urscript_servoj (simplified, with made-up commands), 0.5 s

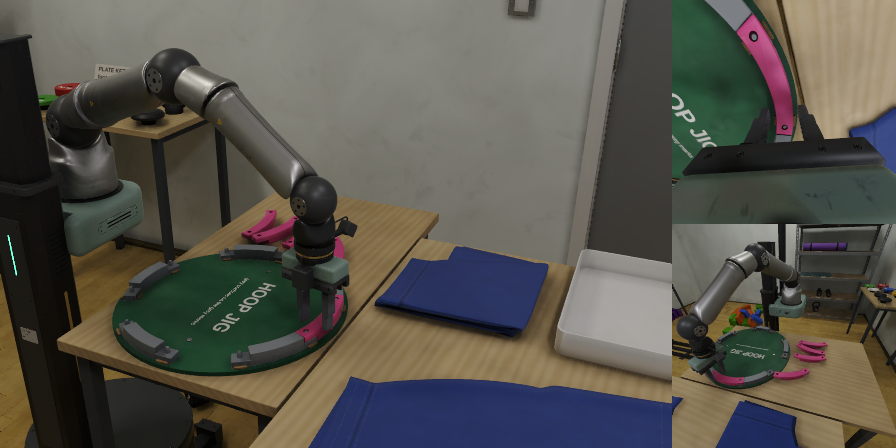R joints 104 62 -1 59 1 58 -93, -124 -662 37, 0 0 -100, -19 -98 0, 40. Torso joints 491. Camera -1066 -1135 685, 83 38 -41, 42 -91 0
servoj([1.8087, 1.0889, -0.0146, 1.0325, 0.0211, 1.0168, -1.6317])
rq_move(162)
set_torso([0.491])

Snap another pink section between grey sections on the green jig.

servoj([1.7178, 0.9474, 0.0069, 1.2360, -0.0037, 0.9623, -1.6344])
rq_move(169)
